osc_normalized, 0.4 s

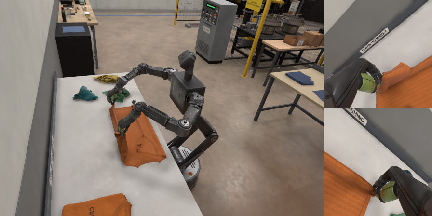R 579 -258 905, 0 0 -100, 100 -1 0, 0, tips 15 35 124, 21 50 125, 4 48 126, -12 47 122, -28 49 109. L 578 239 1005, 0 0 -100, -100 1 0, 0, tips 16 -44 122, 21 -57 125, 4 -56 124, -13 -53 122, -27 -55 109. Base. Camera 795 1336 2001, -32 -75 -58, -94 34 8

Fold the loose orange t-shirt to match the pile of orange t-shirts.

[0.079, 0.002, -0.003, 0.000, 0.000, 0.000, 1.00, 0.000, 0.000, 0.000, 0.000, 0.000, 0.000, 0.000, 0.000, 0.000, 0.000, 0.000, 0.000, 0.000, 0.000, 0.000, 0.079, 0.003, -0.002, 0.000, 0.000, 0.000, 1.00, 0.000, 0.000, 0.000, 0.000, 0.000, 0.000, 0.000, 0.000, 0.000, 0.000, 0.000, 0.000, 0.000, 0.000, 0.000, -0.089, 0.000, -0.001]
